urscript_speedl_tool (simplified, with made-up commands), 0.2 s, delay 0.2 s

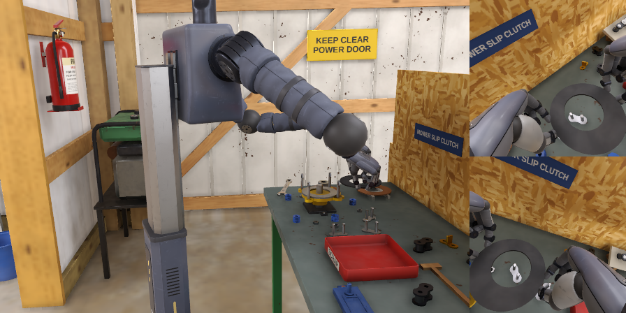R 395 410 1229, 0 97 26, 98 4 -17, 6, tips 15 32 124, 15 62 126, 6 44 74, -10 40 66, -22 39 60. L 420 410 1368, -8 96 -25, -98 -4 19, 5, tips 14 -33 124, 15 -62 125, 6 -44 73, -10 -40 65, -21 -40 59. Base. Camera 553, -1 24 97, 100 3 0

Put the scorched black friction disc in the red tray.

right: speedl(in_tool([0.000, 0.000, 0.000, 0.00, 0.00, 0.00]), a=5)
right: rq_move(242)
right: set_thumb([0.000, 0.000, 0.000])
right: set_index([0.000, -0.007, -0.006])
right: set_middle([0.000, 0.000, 0.000])
right: set_ring([0.000, 0.000, 0.000])
right: set_little([0.000, 0.000, 0.000])
left: speedl(in_tool([0.000, 0.000, 0.000, 0.00, 0.00, 0.00]), a=5)
left: rq_move(243)
left: set_thumb([0.000, 0.000, 0.000])
left: set_index([0.000, 0.000, 0.000])
left: set_middle([0.000, 0.000, 0.000])
left: set_ring([0.000, 0.000, 0.000])
left: set_little([0.000, 0.000, 0.000])
set_base([0.000, 0.000, 0.00])
